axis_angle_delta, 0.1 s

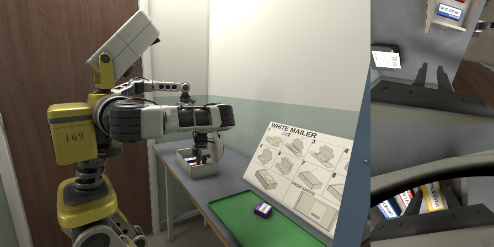R 459 -10 20, 0 -1 -100, -22 -98 1, 51. L 554 269 212, 1 0 -100, -98 21 -1, 25. Base. Camera -81 -677 455, 54 81 -23, 83 -56 -1

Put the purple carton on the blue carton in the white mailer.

right position: 0.0 0.0 1.2
left position: 0.0 0.0 0.0
base: 0.0 0.0 0.0
